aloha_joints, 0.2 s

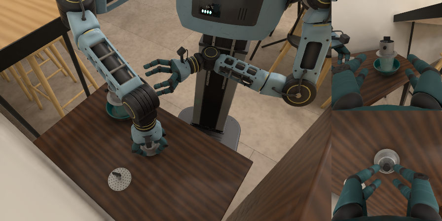R joints 92 29 -113 92 -89 68 121, 482 -110 46, 0 -1 -100, -52 85 -1, 26, tips 19 -21 131, 19 21 131, -19 21 131, -19 -21 131. L joints 22 15 -99 115 118 55 -9, 272 -182 117, 68 -73 -7, -73 -69 1, 86, tips 19 51 131, 19 -51 131, -19 -51 131, -19 52 131. Torso joints 742. Base. Camera 748 77 654, -54 -25 -80, -36 93 -5
[0.389, 0.263, -1.725, 2.000, 2.068, 0.963, -0.161, 0.77, 0.019, 0.051, 0.131, 0.019, -0.051, 0.131, -0.019, -0.051, 0.131, -0.019, 0.052, 0.131, 1.610, 0.502, -1.968, 1.603, -1.557, 1.195, 2.117, 0.24, 0.019, -0.021, 0.131, 0.019, 0.021, 0.131, -0.019, 0.021, 0.131, -0.019, -0.021, 0.131, 0.742, 0.000, 0.000, 0.000]

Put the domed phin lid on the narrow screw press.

[0.389, 0.263, -1.725, 2.000, 2.068, 0.963, -0.161, 0.78, 0.019, 0.051, 0.131, 0.019, -0.051, 0.131, -0.019, -0.051, 0.131, -0.019, 0.051, 0.131, 1.608, 0.499, -1.968, 1.600, -1.558, 1.194, 2.117, 0.14, 0.019, -0.015, 0.131, 0.019, 0.016, 0.131, -0.019, 0.017, 0.131, -0.019, -0.017, 0.131, 0.742, 0.000, 0.000, 0.000]
